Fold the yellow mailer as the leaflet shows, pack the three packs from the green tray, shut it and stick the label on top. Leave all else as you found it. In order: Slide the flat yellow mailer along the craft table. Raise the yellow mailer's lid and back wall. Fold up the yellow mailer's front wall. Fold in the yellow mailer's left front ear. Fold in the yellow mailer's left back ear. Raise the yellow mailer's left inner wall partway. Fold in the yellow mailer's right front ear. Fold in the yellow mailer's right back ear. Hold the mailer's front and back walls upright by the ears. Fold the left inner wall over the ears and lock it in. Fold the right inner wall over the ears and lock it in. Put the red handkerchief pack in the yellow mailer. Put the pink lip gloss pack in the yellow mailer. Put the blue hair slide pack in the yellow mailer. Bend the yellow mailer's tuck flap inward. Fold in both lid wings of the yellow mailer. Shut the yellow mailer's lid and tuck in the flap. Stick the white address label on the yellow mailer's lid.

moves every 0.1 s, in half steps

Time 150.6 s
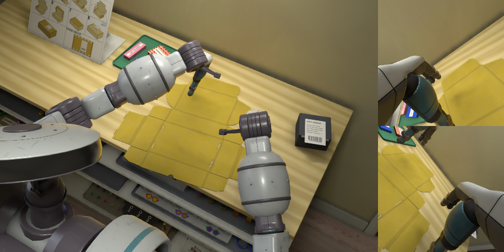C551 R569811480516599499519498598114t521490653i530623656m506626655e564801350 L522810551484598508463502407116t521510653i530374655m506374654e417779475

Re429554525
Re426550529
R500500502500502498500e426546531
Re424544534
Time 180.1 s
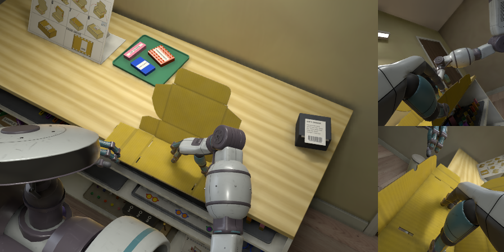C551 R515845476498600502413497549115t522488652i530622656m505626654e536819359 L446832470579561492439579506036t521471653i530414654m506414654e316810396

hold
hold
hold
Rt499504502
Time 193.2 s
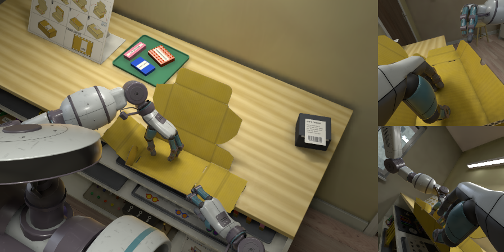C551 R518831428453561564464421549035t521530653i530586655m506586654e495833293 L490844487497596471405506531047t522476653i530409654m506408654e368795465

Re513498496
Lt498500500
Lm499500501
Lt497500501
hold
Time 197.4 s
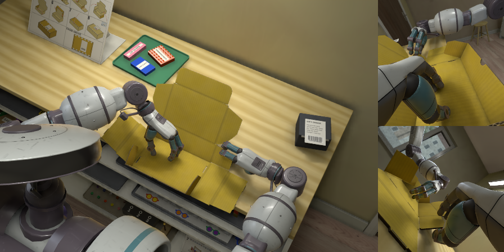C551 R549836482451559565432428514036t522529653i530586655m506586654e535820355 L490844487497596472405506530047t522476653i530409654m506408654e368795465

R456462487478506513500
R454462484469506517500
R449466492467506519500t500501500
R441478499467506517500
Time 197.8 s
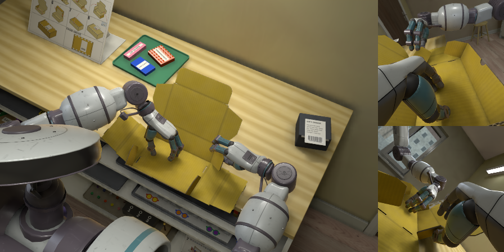C551 R539828478448566555440427531037t521528654i530586655m506586654e532824349 L490844487497596472405506530047t522476653i530409654m506408654e368795465

R436494508472506512500t500502499
R433510513477506506500t500503499
R433524524483506503500 Lt492500500m500498502
R438532534492504499500t501502500
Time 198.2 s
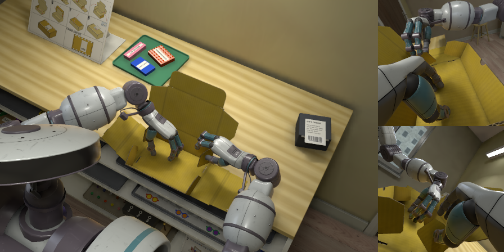C551 R527828480446571546445430545036t520530653i530586655m506586654e528826348 L490844487497596472405506530047t521476653i530409654m506408654e368795465

R452536545497504495500t502501500e485502518
R468534549497504495500e514492516
R488522535e521490509
R500512514t500500501 L498522500
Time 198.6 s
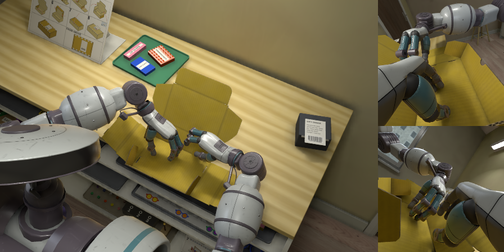C551 R518835488449574544444433549034t522531653i530586655m506586654e528825351 L490844487497596472405506530046t521475654i530409654m506408655e368796465

Lt492500499
Rt500499501 Lm500497501
hold
Rt499498500 Lt493501499
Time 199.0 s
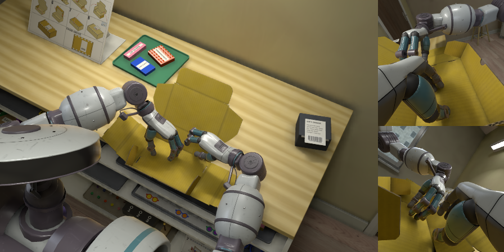C551 R518835488450574545445433549035t522531654i530586655m506586654e528825351 L490844487497596472405506530046t521475653i530409654m506408655e367796465

R502506502
R502508502
hold
hold
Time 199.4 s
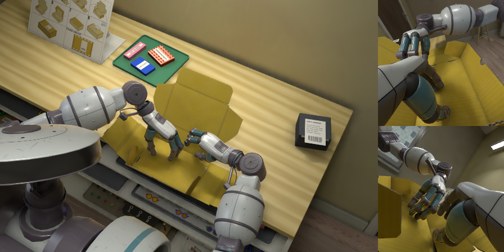C551 R518836488449574545445433549036t522530654i530586655m506586654e528825351 L490844487497596472405506530047t521476653i530409654m506408654e367796465

Lm500498501
Rt499499499 Lt492501500
R507496493t499496499i500503500m500503500
R519482469502498502500t499492499i500506500m500506500
R542468452505496505500t499488500i500509500m500509500
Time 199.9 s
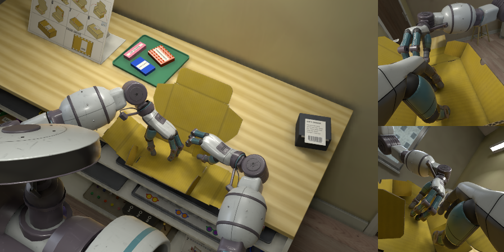C551 R520834486449573545445432548042t521526653i530589655m506589654e529825348 L490844487497596472405506530047t521475653i530409654m506408654e368796465

R567462452507498507500t500485500i500510500m500510500
R576462458507504509500i500511500m500511500
R566468458507518509500t501492500i500511500m500511500
R550474453508530511500t501493500i500511500m500510500
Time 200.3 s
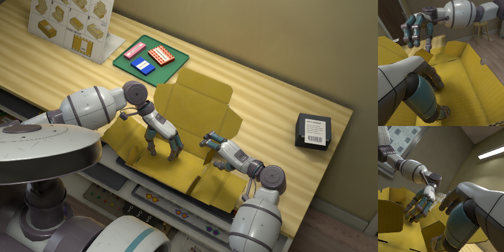C551 R534825475449568553452426548074t521511653i530605655m506605654e532826340 L490844487497596472405506530047t521476653i530409654m506408654e368795465

R542474452508536511500t500491501i500510500m500510500
R534476463504534515500t500490500i500510500m500511500
R520484479496526522500t500490500i500510500m500511500
R505494495489518529500t500492500i500508500m500508500 Lt493502500m501499502
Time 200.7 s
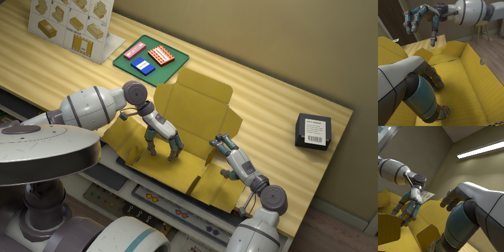C551 R539820468453561563473421555100t521498653i530618655m506618654e525830326 L490844487497596472405506530047t521475653i530409654m506408654e368796465

R495500505484510534500
R490502511482506534500
R488504510480504533500
R488504510480504533500
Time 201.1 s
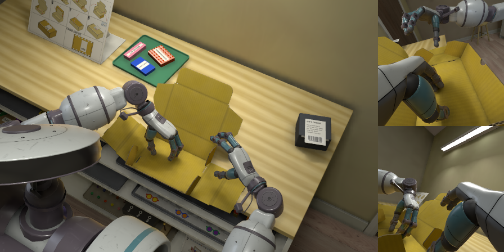C551 R537820469443557559491424565106t521495653i530621655m506621654e522831326 L490844487497596472405506530047t520476653i530409654m507408655e368795465

R490502511482504536500 Lt495502500m499499501
R488502510482504536500
R488504510480504533500 Lt497502500
R488504510480504533500 Lm499498500
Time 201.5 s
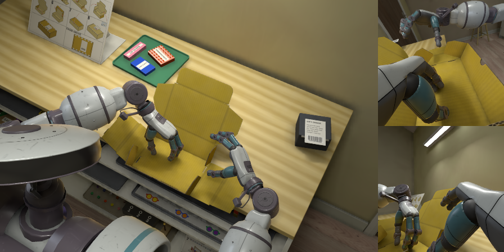C551 R534820470430548553513436575106t521495653i530621655m506621654e520832326 L490843487497596472405506531047t519476653i530409654m506408655e368795465

R489504508480506533500 Lt498501500
R487502508482506534500
R489502508482504534500 Lt499502500
R488504510482504534500 Lt500502501
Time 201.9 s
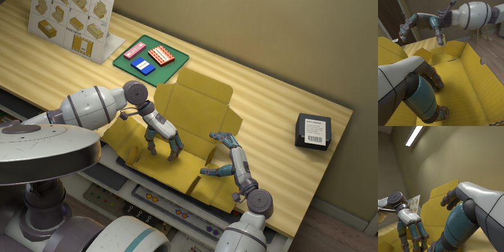C551 R531819471421536550530451582106t521495653i530621655m506621654e518833325 L490844487496596472405505531047t519476653i530409654m506408654e368795465

R488504510480504533500 Lm499499501
R487504508480504533500 Lt500502501
R487504508480504533500 Lt500502501
R485506508482506534500 Lt501502500
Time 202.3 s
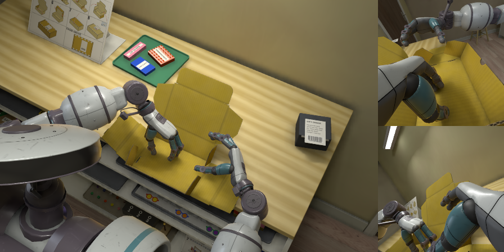C551 R528819472416523549542471586106t521495653i530621655m506621654e516833324 L490844487496596472405505531047t519476653i530409654m506408655e368795465

R487504508482506534500
R487504508483504532500 Lt502502500
R489502508483504528500 Lt502502501m500499501
R491504507489502520500
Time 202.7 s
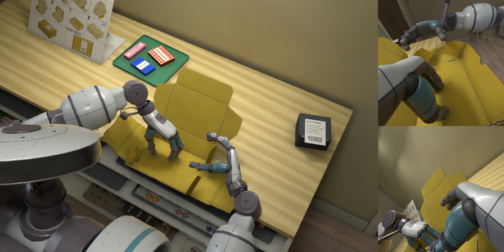C551 R525819474414510550549491587106t521495653i530621655m506621654e513834322 L490844487497596472405506532047t520476653i530409654m506408655e368795465

R495504503494502509500 Lt502502501
Lt503502501
hold
Lm499500500
R500510502498500502500
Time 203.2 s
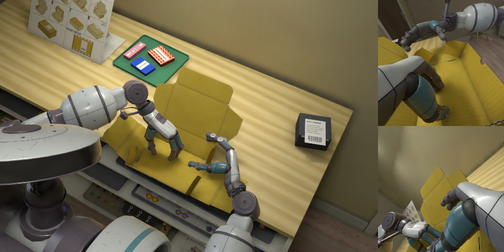C551 R524819474414509550549493587106t521495653i530621655m506621654e513834322 L490844487496596472405506532047t520476653i530409654m506408655e368795465

R492528501491500505500 Lt503502501
R483536493489500506500
R481528481491500505500 Lt503502501
R480514470493500503500
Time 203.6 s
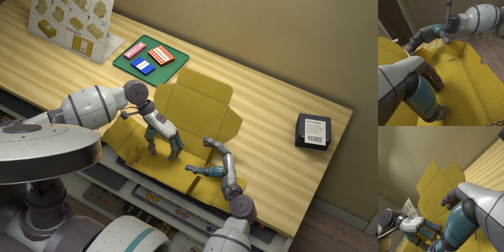C551 R522824472413509549549500587106t521495653i530621655m506621654e512834319 L490844487496596472405505532046t521475654i530409654m506408654e368795465

R481508467493500503500
R479508466493500505500
R479512466491500505500 Lt503503500m499500501
R481516469
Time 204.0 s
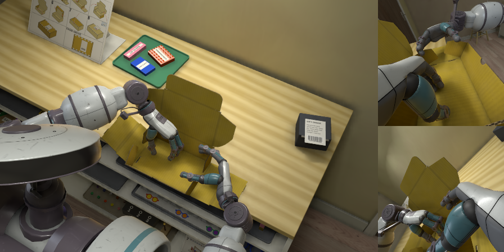C551 R517825465414509549550504587106t521495653i530621655m508621654e510834310 L490844487496596472405505532047t521475653i530409654m506408654e368795465

R483522469m497500500 Lt504503500
R486524475500498502500
Rm496500500
Rm495498501 Lm500499501
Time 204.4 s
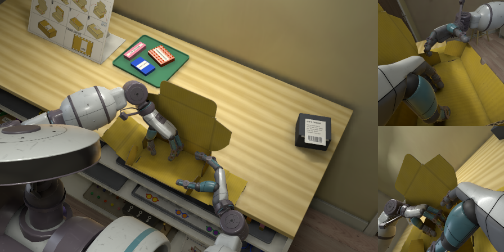C551 R514827460413509549549503587107t521495653i530621655m509624654e507834305 L490844487497596473405506531048t522477653i530409654m505409654e368795465

R500510502m495497501 Lt503501501
Rm494496501
Rm494496500 Lt501500501
R500512502497500504500t500503500i500498500m496497500 Lm500499501
